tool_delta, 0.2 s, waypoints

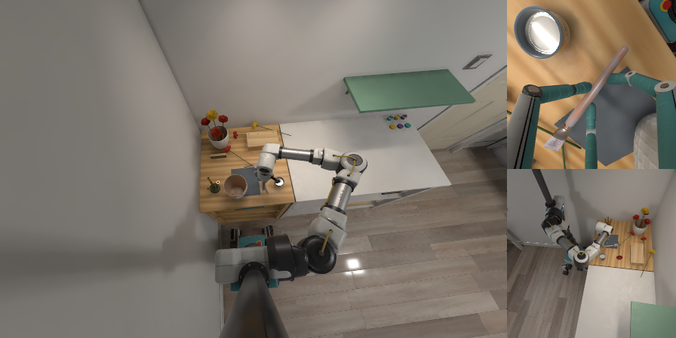R 62 994 365, 2 100 5, -91 4 -40, 30, tips 0 -5 198, 25 15 199, -26 14 200. Base. Camera 1854, 0 91 42, 100 0 0

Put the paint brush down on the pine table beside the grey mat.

R507502531501505525498t500518492i498487498m501487498 B500500500
